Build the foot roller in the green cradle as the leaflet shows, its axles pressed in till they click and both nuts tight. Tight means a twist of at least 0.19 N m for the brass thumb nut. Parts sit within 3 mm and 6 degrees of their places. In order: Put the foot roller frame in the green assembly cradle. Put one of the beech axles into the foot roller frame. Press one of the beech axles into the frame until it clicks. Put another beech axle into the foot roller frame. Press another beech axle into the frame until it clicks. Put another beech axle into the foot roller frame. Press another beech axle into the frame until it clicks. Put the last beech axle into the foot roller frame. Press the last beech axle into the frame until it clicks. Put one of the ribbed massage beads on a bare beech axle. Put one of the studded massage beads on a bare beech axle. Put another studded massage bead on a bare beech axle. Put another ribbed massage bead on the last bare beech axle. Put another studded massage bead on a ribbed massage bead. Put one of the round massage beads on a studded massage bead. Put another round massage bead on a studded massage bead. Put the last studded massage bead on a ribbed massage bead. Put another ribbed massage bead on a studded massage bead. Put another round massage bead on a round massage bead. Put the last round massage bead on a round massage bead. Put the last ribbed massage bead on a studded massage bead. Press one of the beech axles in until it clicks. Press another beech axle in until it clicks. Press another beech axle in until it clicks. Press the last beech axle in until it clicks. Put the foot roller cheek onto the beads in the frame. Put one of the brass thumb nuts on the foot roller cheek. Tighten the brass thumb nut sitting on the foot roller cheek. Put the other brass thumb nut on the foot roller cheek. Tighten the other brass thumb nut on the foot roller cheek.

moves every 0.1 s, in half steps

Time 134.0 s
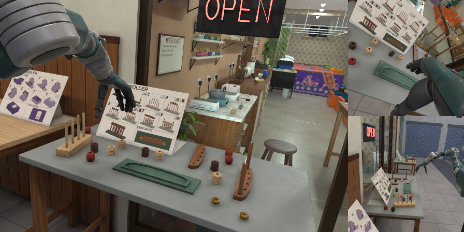C517 R457559448500600499552501585096t515488623i521606624m504606625r487607622l472604602e450499345

R496498500
R498496499
R498490499e502496496
R498480499e502484496
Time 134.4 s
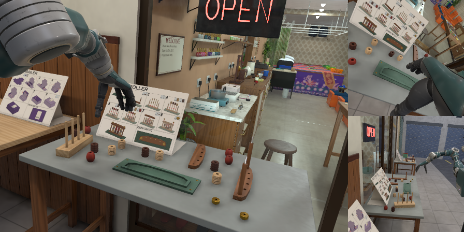C517 R457558448499600499552501585096t515488623i521606624m504606625r487607622l472604602e449498345

R496470500e501472498
R496460500e501466498
R496452500e502462496
R498444499e500458496
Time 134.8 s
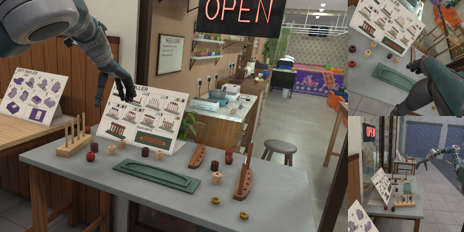C517 R457549448500600499552501585096t515488623i521606624m504606625r487607622l472604602e449491345

R498446499e500458496
R497452501e502460496
R496456500e501462498
R496458500e502464496
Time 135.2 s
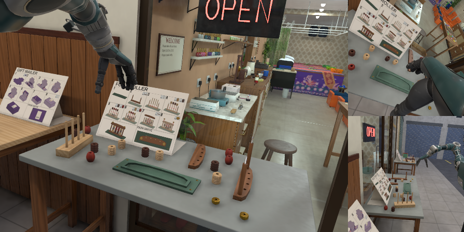C517 R457539448500600499552501585096t515488623i521606624m504606625r487607622l472604602e449481345

R496456498e502464496
R496458498e504462497
R496456500e504460497
R496454500e501458498
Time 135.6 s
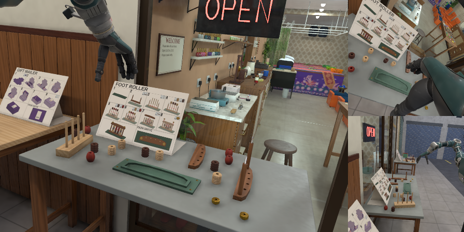C517 R457530448500600499552501585096t515488623i521606624m504606625r487607622l472604602e449472345

R497452501e502460496
R498456499e502462496
R496456498e502462496
R496454498e502460496
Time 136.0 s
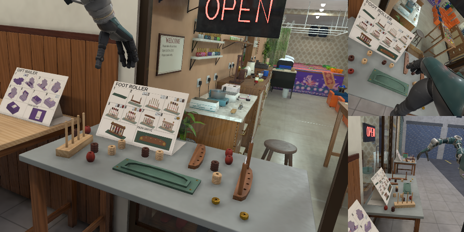C517 R457521448499600499552501585096t515488623i521606624m504606625r487607622l472604602e449463345

R496452500e502458496
R496454500e503460499
R496454500e501460498
R497456501e502462496
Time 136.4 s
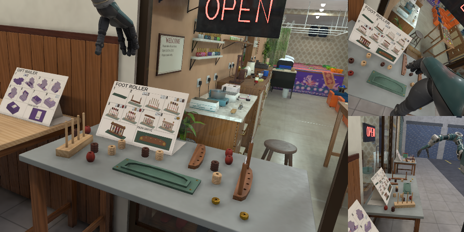C517 R457512448500600499552501585096t515488623i521606624m504606625r487607622l472604602e449454345

R498456499e502464496
R496456498e502464496
R496458498e502462496
R496458500e504462497
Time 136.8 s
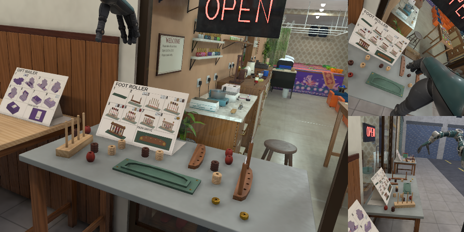C517 R457503448500600499552501585096t515488623i521606624m504606625r487607622l472604602e449445345

R496462500e505462498
R496470500e505468498
R496482500e504480497
R498492499
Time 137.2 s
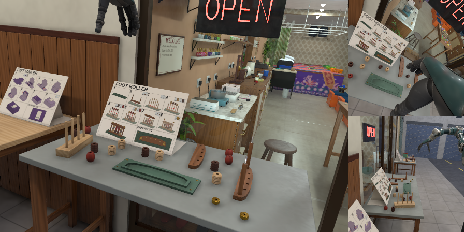C517 R457498448500600499552501585096t515488623i521606624m504606625r487607622l472604602e450437345

R498496499
hold
R496496500
hold
hold
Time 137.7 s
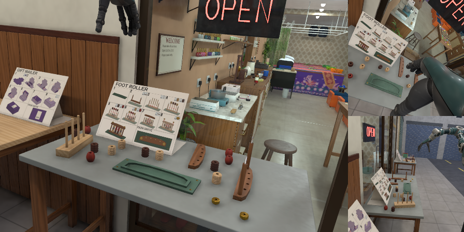C517 R457498448500600499552501585096t515488623i521606624m504606625r487607622l472604602e450437345

B503497506
B510491518
B519483534
B527476548
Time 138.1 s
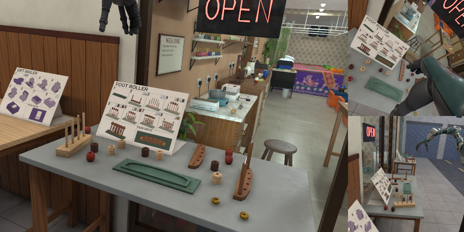C517 R459497456500600500546500589096t515488623i521606624m504606625r487607622l472604602e456438351

B534471559
B539467568
B543464574
B545463577
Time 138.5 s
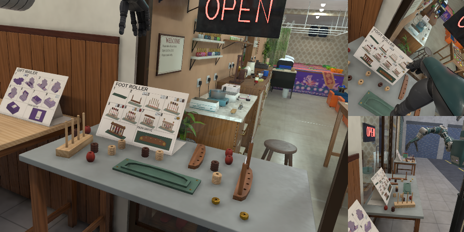C517 R464498486500600499528501596096t515488623i521606624m504606625r487607622l472604602e480437381

B545463578
B544464575
B540467570
B535471561
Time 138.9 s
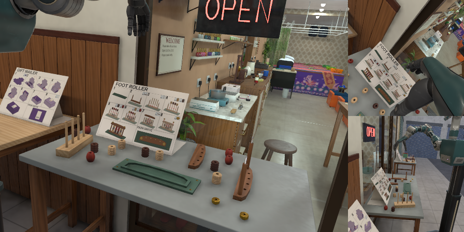C517 R462498519500600499507501600096t515488623i521606624m504606625r487607622l472604602e500437419

B528476551
B521481538
B513488523
hold
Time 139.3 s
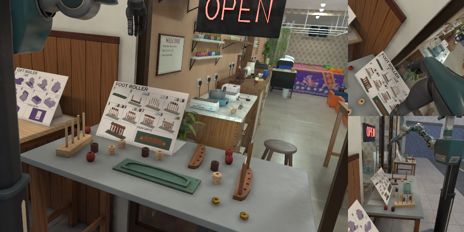C517 R458498533500600499498501600096t515488623i521606624m504606625r487607622l472604602e507437441

hold
hold
hold
hold
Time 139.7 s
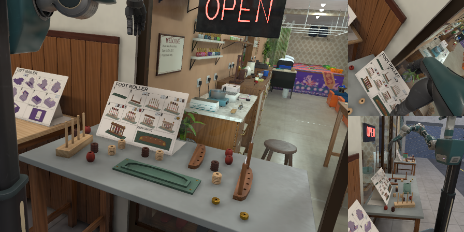C517 R458497532500600499498501600096t515488623i521606624m504606625r487607622l472604602e507437441

hold
hold
hold
hold
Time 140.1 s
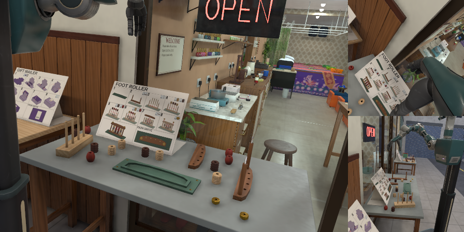C517 R458498533500600499498501600096t515488623i521606624m504606625r487607622l472604602e507437442

hold
hold
R499500502
R505500509501504503500
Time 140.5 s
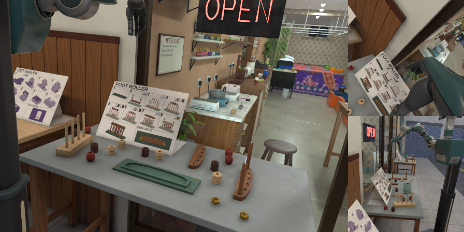C517 R459498533500600499498501600096t515488623i521606624m504606625r487607622l472604602e507437442

R518498522504510506500e515528505
R535500539506518510500e523548511
R556506554509526513500e529564514
R579516562510536516500e531576515
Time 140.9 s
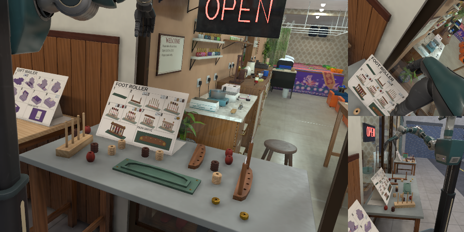C517 R468499542492600504513497599096t515488623i521606624m504606625r487607622l472604602e511445444

R604528565510546520500e532590511
R633546559509556522500e532602502
R664570545508564521500e528614498
R692596521504572520500e523622484
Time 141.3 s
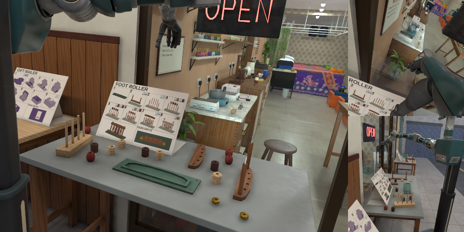C517 R492508553482597514547496588096t515488623i521606624m504606625r487607622l472604602e517464446

R713624486499580517500
R723648442493586514500e507620457
R723664396489590510500e497614445
R714676350484590506500e490602438
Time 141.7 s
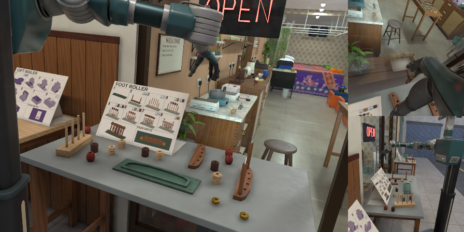C517 R543542540482596520591509540096t515488623i521606624m504606625r487607622l472604602e518489438

R691670314479586501500e484586432
R662660287477580498500e479574432
R629638278476572495500e477560436
R593614287477562493500e477544440
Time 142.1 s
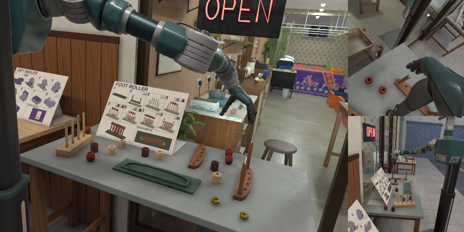C517 R574574496491599512598510485096t515488623i521606624m504606625r487607622l472604602e514505423

R566586312478550494500e480530453
R542558352483536494500
R522534404487524496500
R506516454
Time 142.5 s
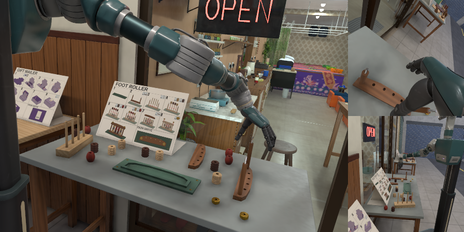C517 R582585468496600502592505462096t515488623i521606624m504606625r487607622l472604602e510510414

hold
hold
hold
hold
hold
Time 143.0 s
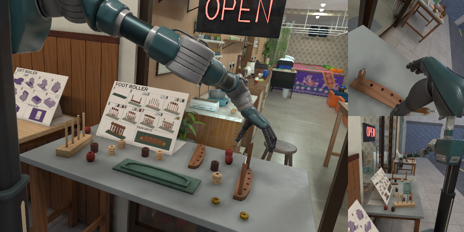C517 R582585468496600501592504462096t515488623i521606624m504606625r487607622l472604602e510511414

R494496499
hold
hold
hold
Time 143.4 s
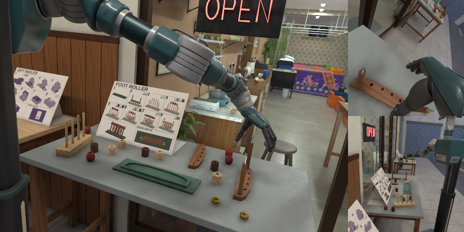C517 R581585468496600502592504462096t515488623i521606624m504606625r487607622l472604602e510511413

R498526499t500503501i500497501m500497500r500497500l500498501
R498556499t500508501i500492501m500491500r500491500l500494503
R498584499t500505501i500498500m500499500r500494500l500496502
R498594499501502498500t500520503i500490502m500494500r500494500l500495503
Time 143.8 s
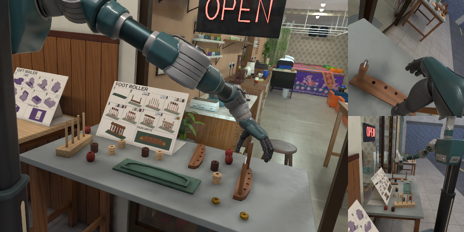C517 R581598468496600501592504462092t515494624i521601625m504602625r488600622l472600605e509515417

R499586497t500503500i500497500l500501500
R499566497i500496500r500497500l500501500
R496534498t500502500i500499500l500498501
R496510498t501522500i500489501m500494500
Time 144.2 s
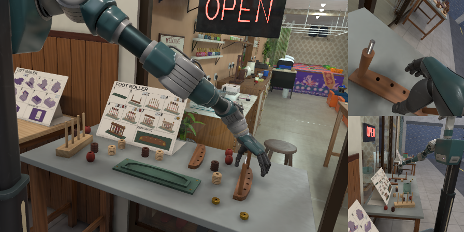C517 R581610468496600502592504462079t515502625i521595626m504597625r488597622l472598605e506523423

Rt500498500i500501500m500499500
Ri500503499
hold
Rt500494499
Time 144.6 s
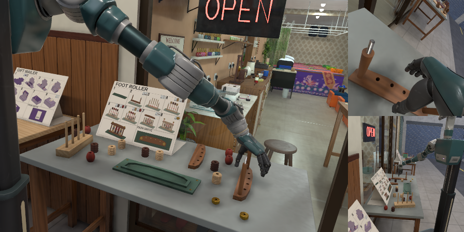C517 R582610468496600502592504462082t515499625i521596625m504596625r488596622l472597606e506523423

R496498498
R497498496
hold
hold
hold
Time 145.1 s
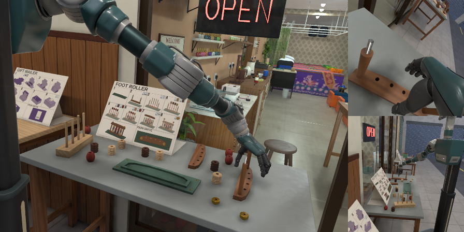C517 R582610468496600502592504462084t515497625i521596625m504596625r488596622l472597606e506523423

R486520498500498500500t500504500i500494500m500494500r500494500l501496502
R478542496t500510500i500489500m500489500r500489500l501490503
R482554496500498500500t500510500i500488500m500488500r500488500l500490503
R493548497t500509500i500488500m500488500r500488500l500490501
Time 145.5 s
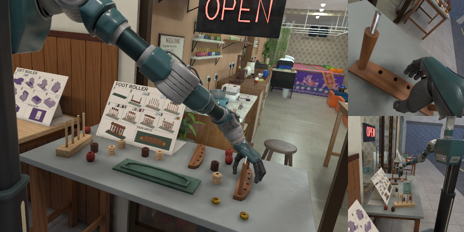C517 R579618467496600502593504463063t515507625i521584625m504585625r488585622l472587609e504527425

R496534498t500509500i500488500m500488500r500488500l500489500
R496522498t500509500i500494500m500493500r500494500l500490500
Rt500509500i500499500m500498500r500495500l500496500
R496502498t500502500i500498500m500499500r500494500l500495500
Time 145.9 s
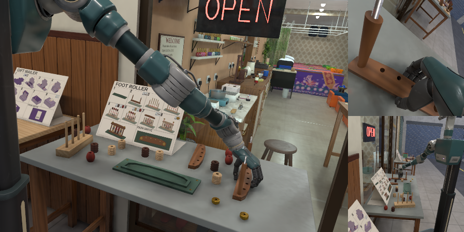C517 R579623467496600502593504463048t515514625i521577625m504577625r488576622l472577609e502530429

Rt501512498i500491499m500496499
Rt501522495i500486497m500492498r500496499
R496498498t502527494i500486497m500492498r500496499
Rt502530493i499483497m500489498r500496499l500499500
Rl500496500
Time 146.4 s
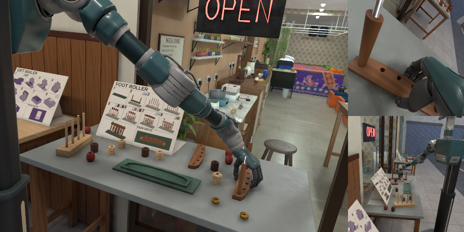C517 R579623467496600502593504463044t516515624i521574625m504574625r487575622l472573609e502530429

hold
Rt501527494i500484497m500491498
R496494498t501524495i500486497
R495472497t500521496i500488497m501493498r500497499
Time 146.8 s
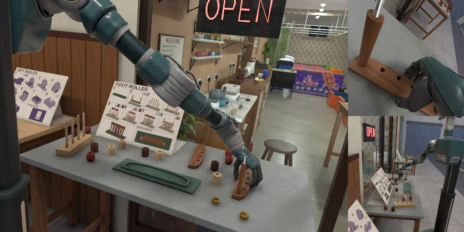C517 R579622467496600502593504463045t516514624i521574626m504574626r487574622l472569609e502530429

R488446497500496500500t500518497i500490498
R469428490500486500500t500516497i500491498m500494498r500498500e512464424
R447426481500476500500t500516498m500494499e491474398
R422444465500462500500t500517498e474480383
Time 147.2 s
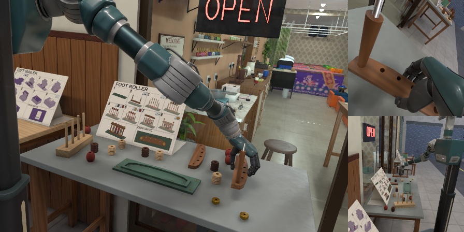C517 R574611465496600501596504471045t516514624i521574625m504574625r487574622l472569609e503524413

R398470453500450500500t500521497i500490498e463474378
R380496445499442502500t500522496i499489498r501497499e448478377
R378504444499440502500m500493498e420500384
R379506442500440500500t500520497e396518393
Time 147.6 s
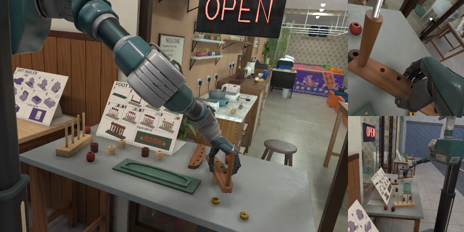C517 R549607453496600499599504514045t516514624i521574626m504574626r488574622l472569609e491520388

R378506444500438500500e384518405
R376508449500438500500e389508418
R375508460500436500500e401494433
R374508484500436500500t499519497i500490498m501494498r500499500e421490451
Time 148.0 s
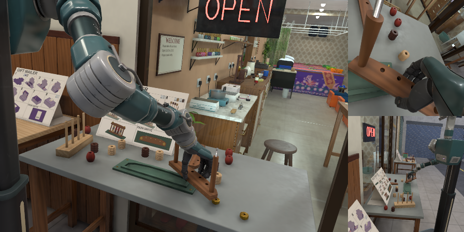C517 R527608444497600498586504551045t516514624i520574625m504574626r488574621l472569609e468523370

R376508514500436500500e442496472
R387508550500442500500e469514496
R403508582500450500500t500520496r500498500
R418506603499458502500
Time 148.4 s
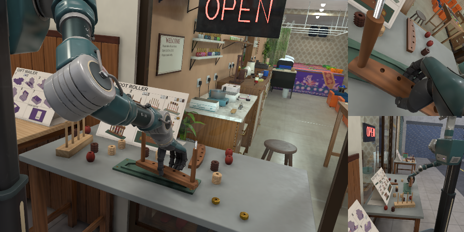C517 R502610455499600497555503583045t515514624i521574625m504574625r488575622l472569609e459525368

R429506606499464502500
R448516581499474502500t500521496i500489498m500493498r500497499
R469530547500484500500t501522496i500488498
R485530517
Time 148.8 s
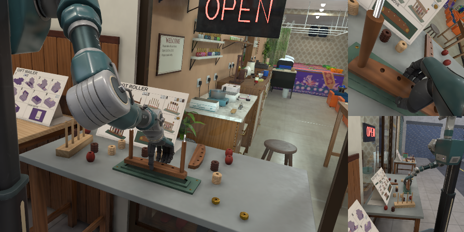C517 R493613469499600496541504591045t515514624i521574626m504574625r488574622l472569609e465532376

hold
Rt500521497
hold
R499498502
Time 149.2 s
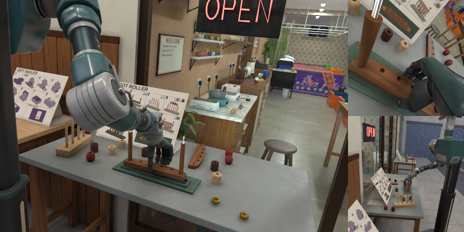C517 R493615470499600496541504591045t515514624i521574626m504574625r488574621l472569609e465533376

hold
Rt500520497i500490498r500498500
R500500504
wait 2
Rt500519497
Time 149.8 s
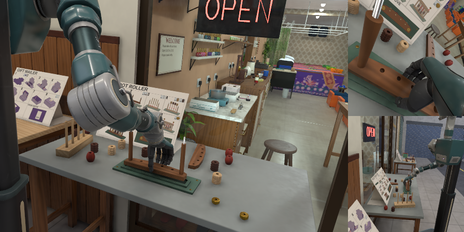C517 R493615470499600496541504591045t515514624i521574626m504574625r488574622l472569609e465533377

hold
R499500502
R503504504501498503500
R506508505502498505500t501520497
hold
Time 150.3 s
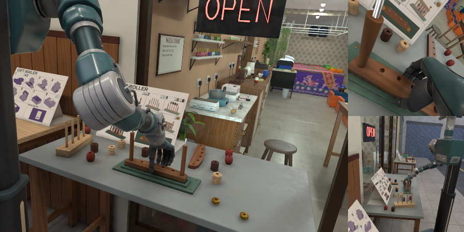C517 R494617471496600497540504592045t515514624i521574626m504574625r488574622l472569609e467532378

hold
hold
hold
hold
R500500500
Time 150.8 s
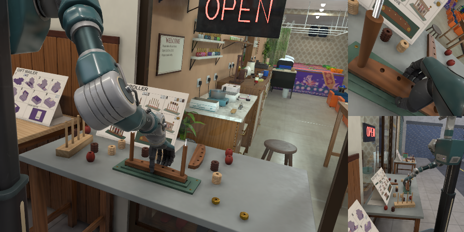C517 R494617471496600497540504592045t515514624i521574626m504574625r488574622l472569609e468532378

hold
R500502500
R499504502
R497506501
